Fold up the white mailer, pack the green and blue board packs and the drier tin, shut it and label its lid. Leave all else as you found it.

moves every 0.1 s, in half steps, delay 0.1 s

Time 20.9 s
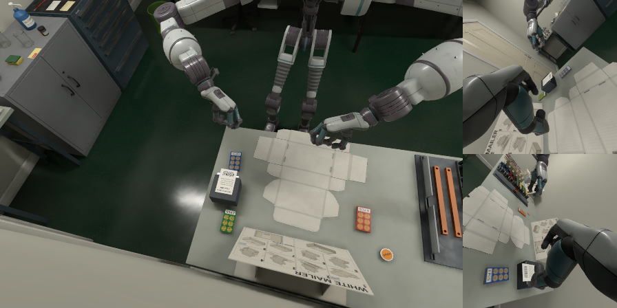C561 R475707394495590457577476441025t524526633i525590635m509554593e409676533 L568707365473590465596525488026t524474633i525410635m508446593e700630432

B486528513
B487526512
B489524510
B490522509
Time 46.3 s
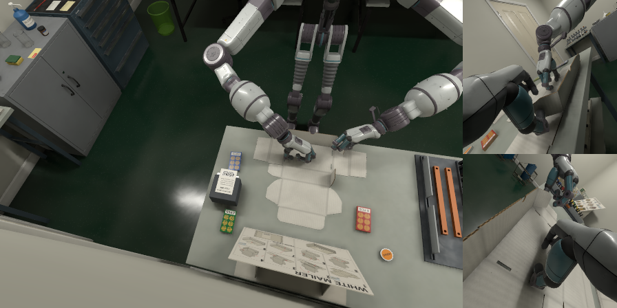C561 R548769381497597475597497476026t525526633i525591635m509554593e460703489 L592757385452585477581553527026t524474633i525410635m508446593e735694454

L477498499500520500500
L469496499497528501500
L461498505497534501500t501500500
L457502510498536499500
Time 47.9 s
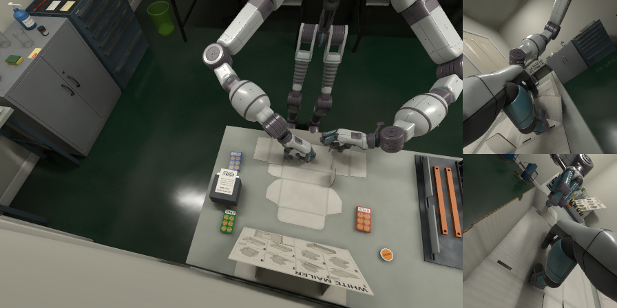C561 R547768381496597477597498475028t524526634i524595638m509554593e459702489 L584756390448585504583551478025t524473633i525410635m508446593e718712449

R460442502496530488500t500500499i500499500 L478444490483498472500e497430455
R453438509494534484500i501495497 L451456487481498468500
R455448518494534484500i501495496 L436484481481498468500
R459454526496534485500 L433506477481498468500
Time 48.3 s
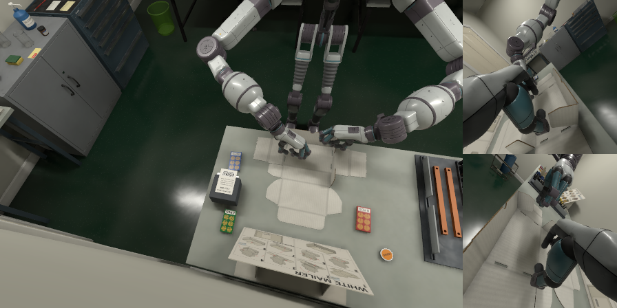C561 R538755382500597474587488453026t524526633i524592636m509554593e451698500 L577747386468594492592529474026t524474633i525410635m508446593e713700438

R465458534497534483500 L444528479481496468500
R467460543495534482500 L463548487481496468500
R470468552494534484500 L481570497482498473500e458496477
R474472557494532484500 L493588503488500482500e472514491
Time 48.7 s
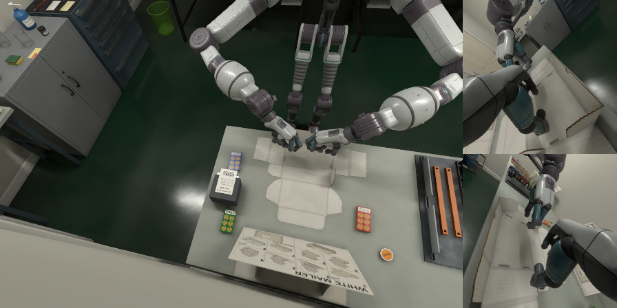C561 R531747391504595470571476433026t524526633i525591635m509554593e443696515 L569757382490597479596505474026t524474633i525410635m508446593e701696429

R483484561496532485500 L501584503494500491500e484524502
R493498560497534483500 L502560501
R503506560497534483500 L501538498
R508514563496534485500 L502534501
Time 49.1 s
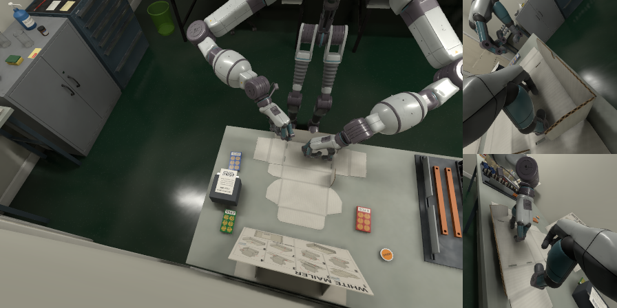C561 R529745405508593465546466418026t524526633i525591635m509554593e439700532 L569770382493597477597501474026t524474633i525410633m508446593e698700429

R510518564496534485500e508542570 L503532502
R509520562496534485500 Lt500500501
R508532553496528488500 Lt500499501m500500499
R510552543498518492500 Lt500497501i500502502m500500497
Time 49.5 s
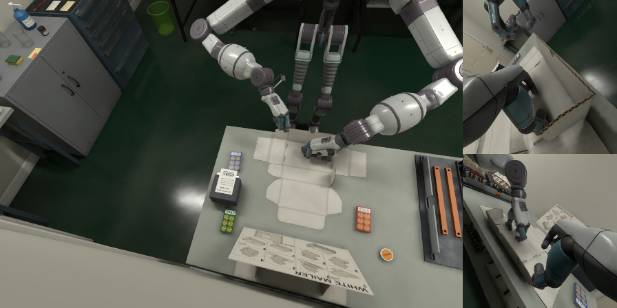C561 R530748416509592461525460412026t524526633i525591635m509554593e441709547 L569770382493597477597501474025t524473632i525410633m508446593e698701430

R506572516499510494500 Lt500495500i500504501m500501496
R496584478 Lm500500496
R491572463 Lt501497500m500500496
R493536474 Lt501499501m500500496
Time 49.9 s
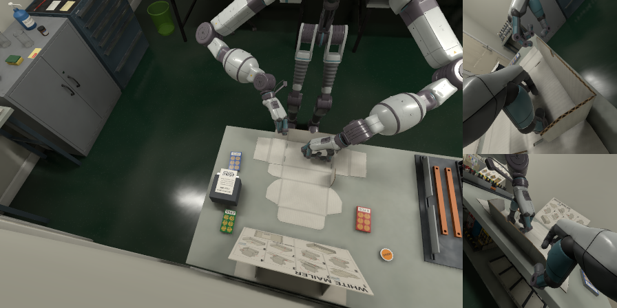C561 R530764415510591460520459411026t524526633i525591635m509554593e446719550 L569770382493597477597501475022t523471631i525411632m508446588e698701430

R499508490 Lt501500501i500501502m500500496
Lm500500496
Lt501501502i500500503m500499498
Lt501502502m500500501
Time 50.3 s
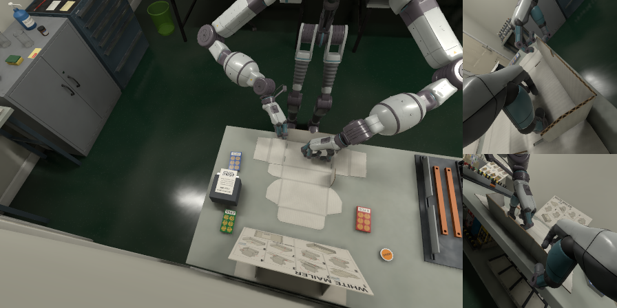C561 R530764414510591460521459411026t524526633i525591635m509554593e447719550 L569770382493597477597501475022t523470632i525411632m508445583e698701430

R499502497 Lm500500503
R501502496 Li500499503m500500504
R499502494 Lt501503502m500500504
Lm500500503
R499502497 Lm500500503
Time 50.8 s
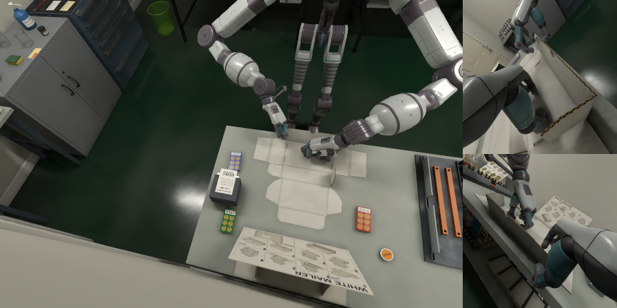C561 R530765414510591460521459411026t524526633i525591635m509554593e447719549 L569770382493597477597501475022t523471632i525411632m508446588e698701430

hold
R501500496500498500500
R497490483491488499500 L506530502m500500501
R491482470485476497500 L506532502
R488478463483468496500 L506534502m500500501
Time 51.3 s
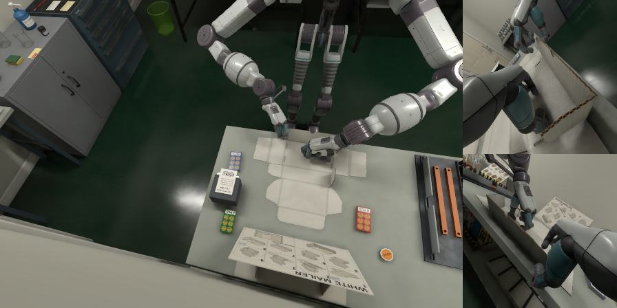C561 R530763412512589457526455414026t524526633i525591635m509554593e445716548 L569770382493597477597501474022t523471632i525412632m508446591e698701430

R494478462483468496500
R499484468489472498500
R508490474496476499500
R508490477499480502500
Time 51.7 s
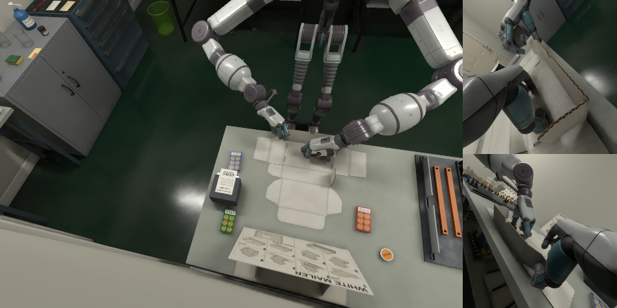C561 R530759406523585452542447426026t524526633i525591635m509554593e440705540 L569770382493597477597501475022t523471632i525412632m508446591e698701430

R509492479500480500500t500501500
R512494482500482500500
R510496485500484500500
R514496486500484500500
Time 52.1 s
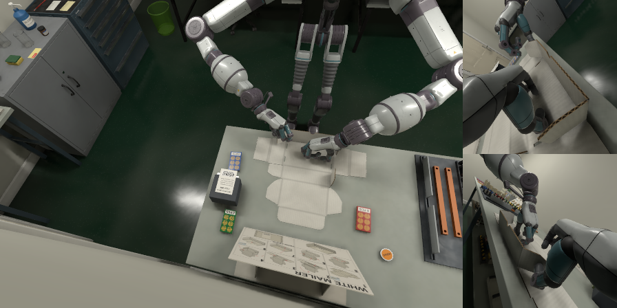C561 R533757402529584455552446434026t524526633i525591635m509554593e437692530 L569770382493597477597501475022t523471632i525412632m508446591e698701429

R511494483500484500500
R513496484501484503500
R516498487501482503500
R521498487501478503500
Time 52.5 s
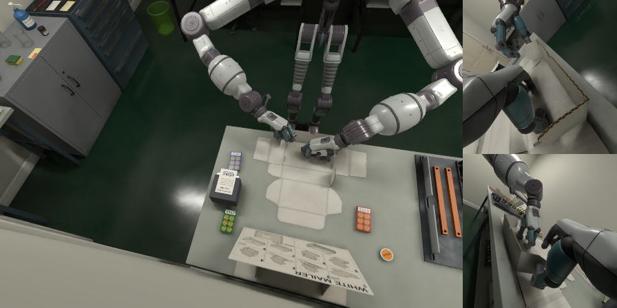C561 R535755400533584457560446441026t524526633i525591635m509554593e436678518 L569770382493597477597501475022t523471632i525412632m508446591e698701429

R523498487500476500500
R532500488500472500500t501501500
R542504492502466501500
R547506495502462501500
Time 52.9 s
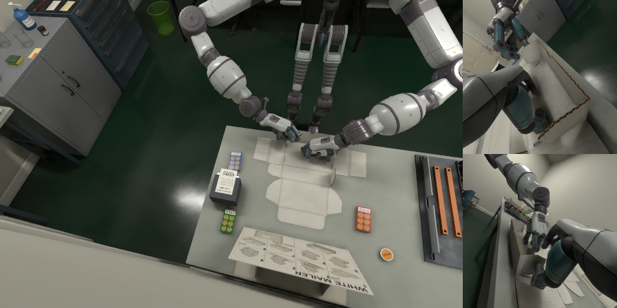C561 R541754399540584463570446454026t524526633i525591635m509554593e441662501 L569770382493597477597501475022t523471632i525412632m508446591e698701429

R550508500502462501500
R554516512502464501500
R555520522502468501500e537492445
R537518517502480501500t500500499e520504470
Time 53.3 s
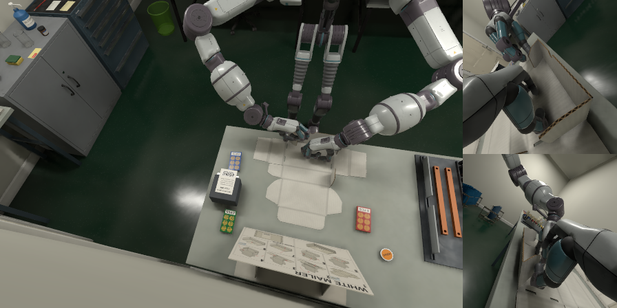C561 R552756401548584474580446474026t524526633i525591635m509554593e449656486 L569770382493597477597501475022t523471631i525412632m508446591e698701430

R512508503503492499500e508504488
R482496488503498499500e498500503
R458484477e489496517
R441488484e481500528
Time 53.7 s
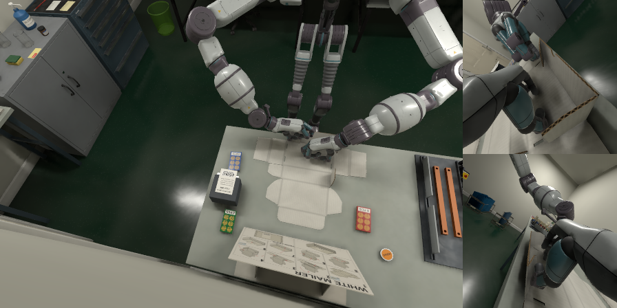C561 R553756402549584478582447479025t524527632i525591635m509554593e449656486 L569770382493597477597501474022t523471632i525412632m508446591e698701430

R435494497502500501500t500499501e476504537
R432482486506500509500e483484525
R433472467509498518500e497464505
R438476445512498525500e512462482
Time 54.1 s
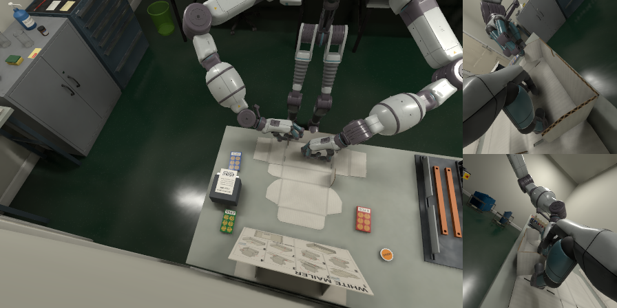C561 R539752400546587480584451478026t524526633i525591635m509554593e446653491 L569770382493597477597501475022t523471632i525412632m508446591e698701430

R442496432514498526500e526472462
R445514425514498526500e535488447
R446526423512498525500e543498440
R449536425512498525500e548508436
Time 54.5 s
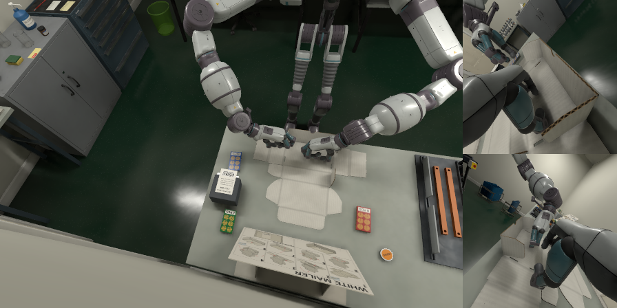C561 R526752386529595488592469476026t524526633i525591635m509554593e453650482 L569770382493597477597501475022t523471632i525412632m508446591e698701430

R452542427512498525500e549520441
R462560441510498521500e545542446
R474574459506500513500e537552460
R486572481e524544475
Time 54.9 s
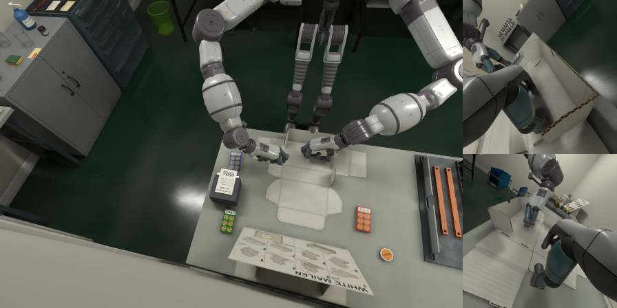C561 R516761373515599496596485475026t524526633i525591635m509554593e462658471 L569770382493597477597501475022t523471632i525412632m508446591e698701430

R496548492
R501522496
R501512498
hold
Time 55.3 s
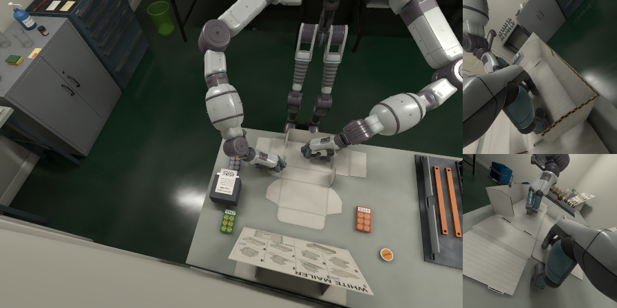C561 R515769372514599496596486475026t524526633i525591635m509554593e464661469 L569770382493597477597501475022t523471632i525412632m508446591e698701430

hold
R512506493 L508532503
R521504490t500500501 L508530503
R527504489
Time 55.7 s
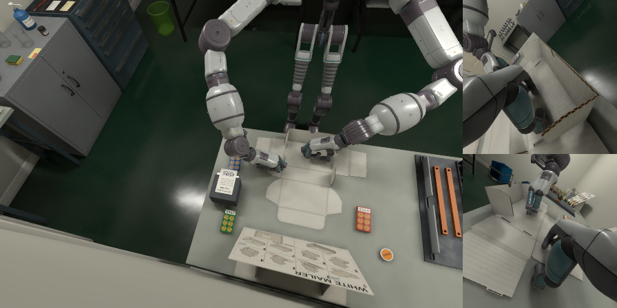C561 R517769371513599496596486475026t524526633i525591635m509554593e465661468 L569770382493597477597501475022t523471632i525412632m508446591e698701430

R523504491
hold
R509506497
Rt500502499
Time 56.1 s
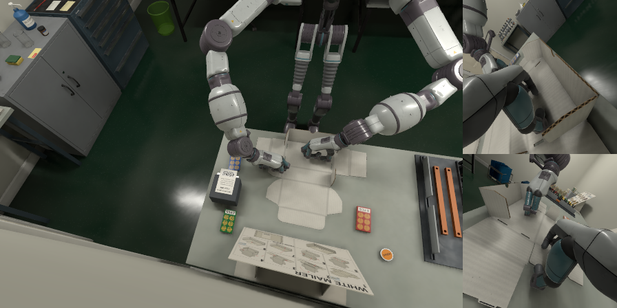C561 R519769371513599496596486474027t524524634i525591635m509554593e465661468 L569770382493597477597501475022t523471632i525412632m508446591e698701430

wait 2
R508496496499498497500t500503499
R508486496499498494500
R509478494498500492500t499504498
R509478494499500490500
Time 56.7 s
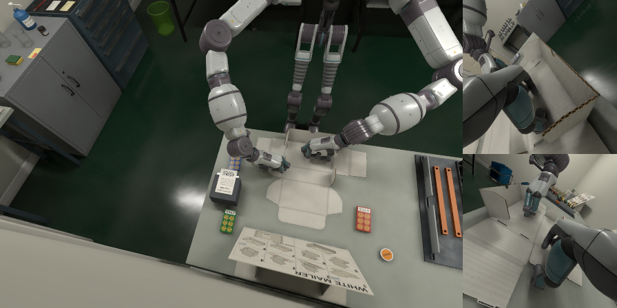C561 R519767370515599495596484475028t525524634i525591635m509554593e464660469 L569770382493597477597501475022t524471632i525412632m508446591e698701430

R511478495499500490500
R513478494498500489500t499504498
R520472492498500489500
R528472490497500491500t500504498
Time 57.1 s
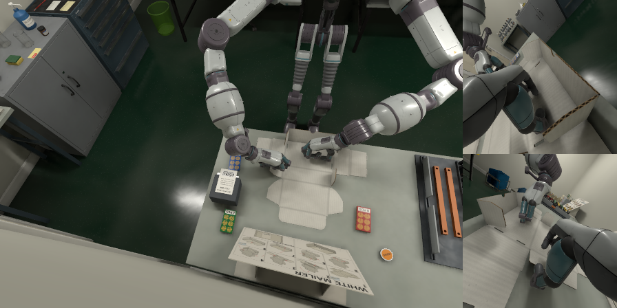C561 R521761370522597494594477475026t524526633i525591635m509554593e462660471 L569770382493597477597501475022t524472632i525412632m508446591e698701430

R546482485t500503499
R563498482
R572512478501498498500
R573526477
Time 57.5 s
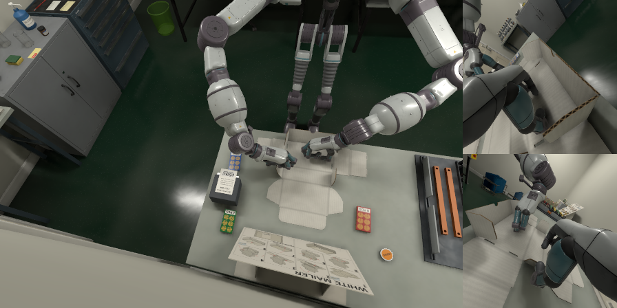C561 R530755368524597492593475475021t524531628i525591635m509554593e465658468 L569770382493597476597501475022t524472632i525413632m508446591e698701430

R568542478503498502500t499495505
R559540479504500505500t500495504
R550542483503500509500t500496504 L504530501
R542548487502500511500t500497503
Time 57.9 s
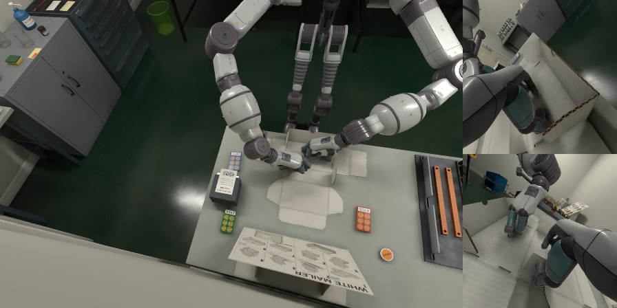C561 R543762364521598495594478475025t524527633i525591635m509554593e474661460 L569770382493597477597501474022t524472632i525412632m508446591e698701430

R526536491
hold
R499510497500500500500
hold
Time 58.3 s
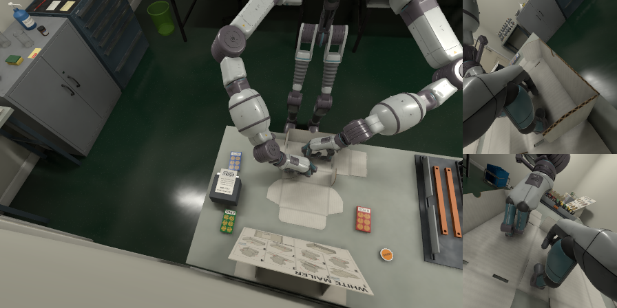C561 R548766363517598495595483475026t524526634i525591635m509554593e478662458 L569770382493597477597501474022t524472632i525413632m508446591e698701430

R499506497t500499500
R494492498e496486502 L504532501
R486474500
R473464501
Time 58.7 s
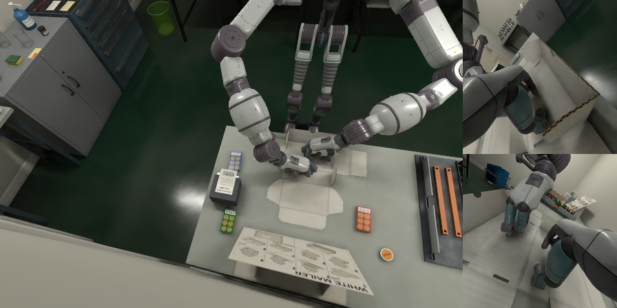C561 R547765363516599495595483475027t524525634i525591635m509554593e477658458 L569770382493597477597501474022t524472632i525412632m508446591e698701430

R462472506
R456484509t500501499 L504534501
R452494507t500503499i500498500
R456500497502500501500t500506499i500495500
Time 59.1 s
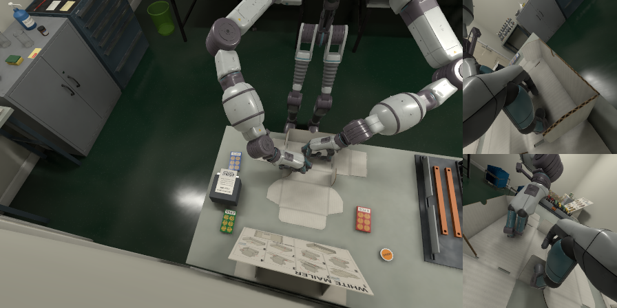C561 R539759365517598495595483475026t524525634i525591635m509554593e471655462 L569770382493597477597501474022t524472632i525413632m508446591e698701430

R460504488502498504500t500509500i501492500
R464506481502498504500t500509500i500495500
R467506481502498504500i500495500
R479506488t500499500i500496500
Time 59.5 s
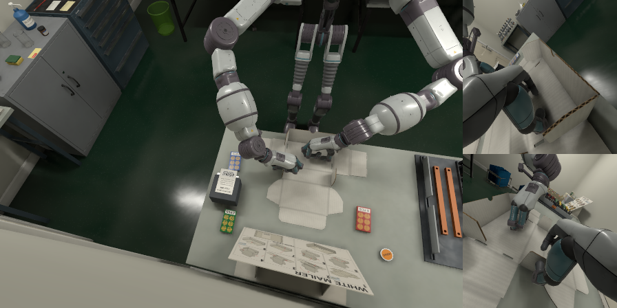C561 R531759363515599496596485476014t524535633i525584635m509554593e472656462 L569770382493597477597501474022t524472632i525412632m508446591e698701430

R492506494501500503500t500498500
Rt500499500i500498500
Rt500499500
Rt500502499i500497499m500500499
